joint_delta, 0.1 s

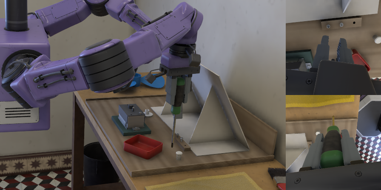R joints 132 58 67 109 -26 -117 -14, 453 -248 1073, 0 1 -100, -98 -20 0, 30. L joints 121 0 50 76 -31 -72 65, 548 -27 935, 11 -2 -99, -22 -98 0, 18. Torso joints 710. Base. Camera 29 -1315 1486, 28 90 -34, 96 -27 7

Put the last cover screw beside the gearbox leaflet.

R501499500500501499501470 L504634557646428492269500 B500500500
